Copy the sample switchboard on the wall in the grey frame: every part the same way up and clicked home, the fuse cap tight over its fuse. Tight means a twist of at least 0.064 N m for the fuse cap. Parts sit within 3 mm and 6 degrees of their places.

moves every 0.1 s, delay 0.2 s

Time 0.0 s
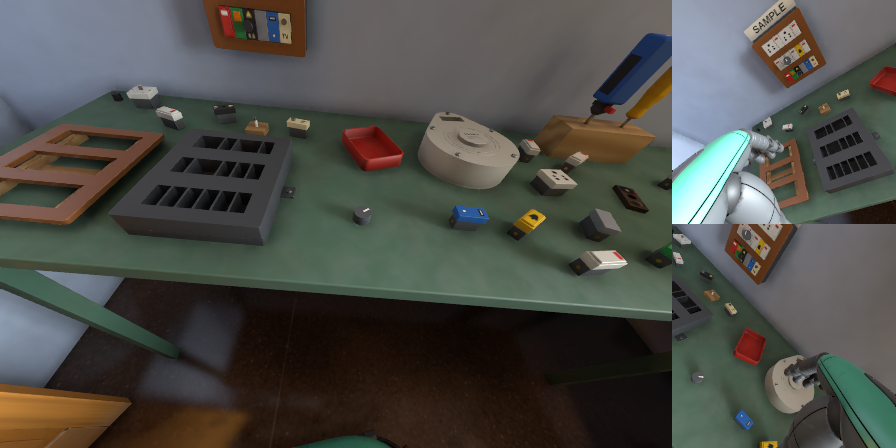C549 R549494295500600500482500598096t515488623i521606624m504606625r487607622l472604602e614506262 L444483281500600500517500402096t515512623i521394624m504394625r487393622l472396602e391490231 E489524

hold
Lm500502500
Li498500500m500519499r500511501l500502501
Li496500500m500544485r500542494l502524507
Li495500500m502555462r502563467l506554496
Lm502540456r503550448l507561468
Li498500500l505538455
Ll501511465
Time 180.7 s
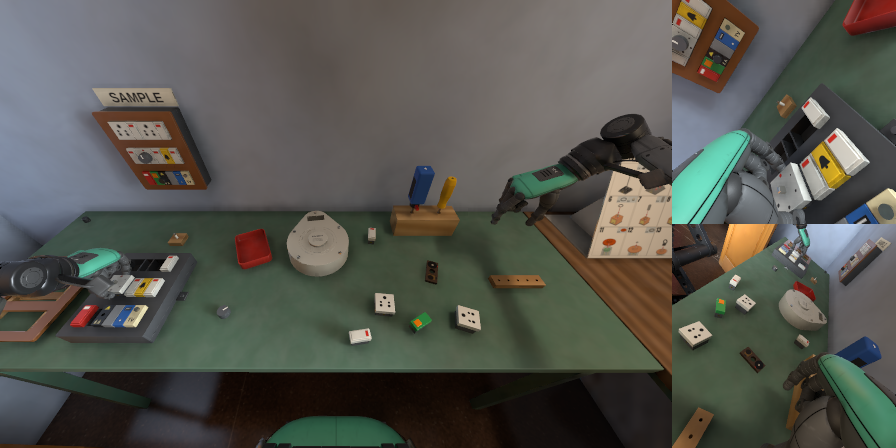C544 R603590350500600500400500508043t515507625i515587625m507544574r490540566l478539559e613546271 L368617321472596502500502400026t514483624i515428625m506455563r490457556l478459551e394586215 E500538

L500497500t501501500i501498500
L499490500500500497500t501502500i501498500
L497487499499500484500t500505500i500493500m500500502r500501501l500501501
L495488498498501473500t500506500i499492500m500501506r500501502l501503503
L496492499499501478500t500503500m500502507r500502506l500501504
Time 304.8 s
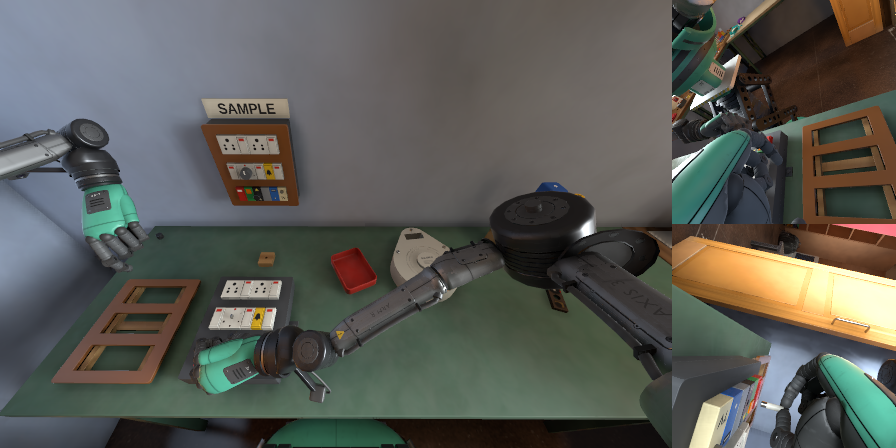C544 R443611287432544559432494427000t518537606i519553607m507545565r490542558l478541552e563552299 L393591321500600500456500590043t515493619i515413620m506456575r490460566l478461559e381535265 E500538

hold
L504500500
L511500500
L526500501
L541499502
L554499502e508499513
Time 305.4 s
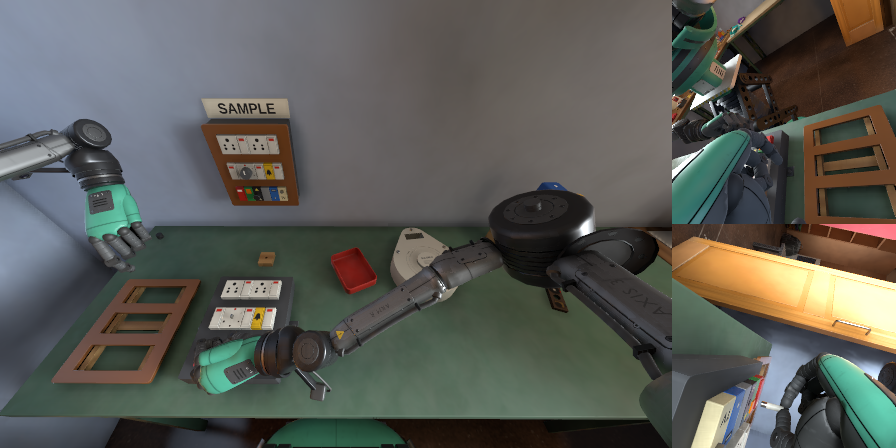C544 R443611287432544559432494427000t518537606i519553607m507545565r490542558l478541552e563552299 L396591321500600500456500590043t515493619i515413620m506456574r490460566l478461559e382535266 E500538

L563499503e512498518
L566499503500500500500e515500520
L567500503e518502522
L566505503e522503525
L567512503e526506526
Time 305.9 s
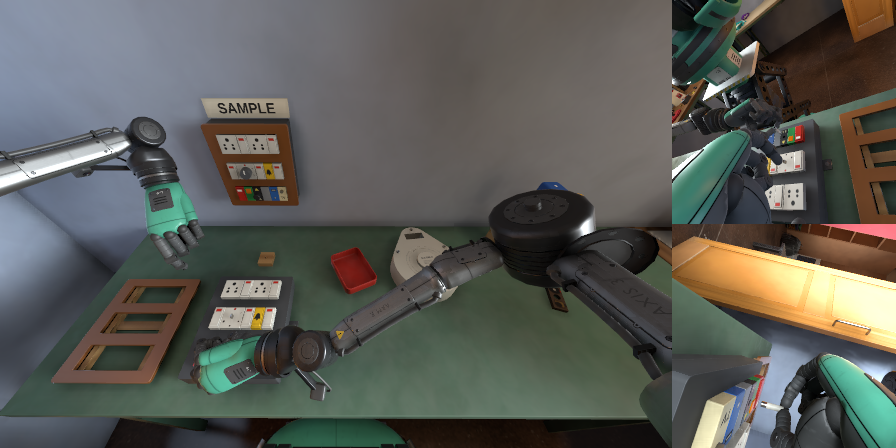C544 R443611287432544559432494427000t518537606i519553607m507545565r490542558l478541552e563552299 L426591324499600500457500590043t515493619i515413620m506456575r490460566l478461559e388535275 E500538

L567524503e531511528
L566533503e535515527
L559538502e536518525
L550534503e533516519
R500500499 L533524502
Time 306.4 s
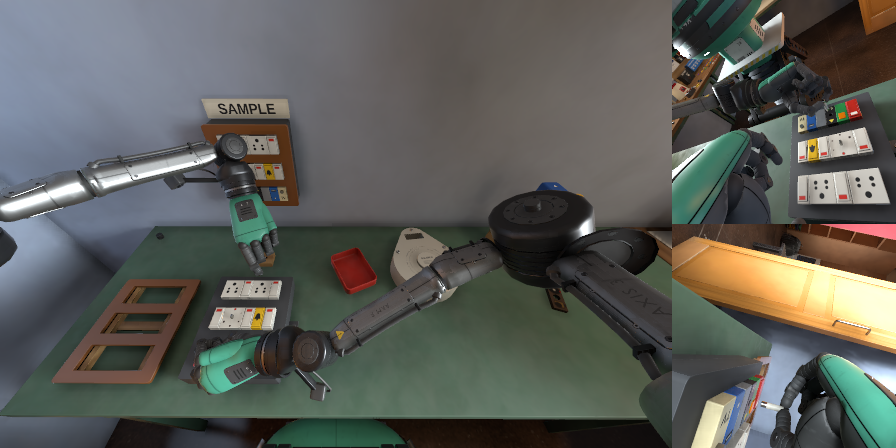C544 R443611287432544559432494427000t518537606i519553607m507545565r490542558l478541552e563552299 L460602326499600500457500590043t515493619i515413620m506456575r490460566l478461559e405541289 E500538

Rt500504498i500498500r499501500 L517512501
L506505500
hold
hold
Ri501496499 L500500500500501500500
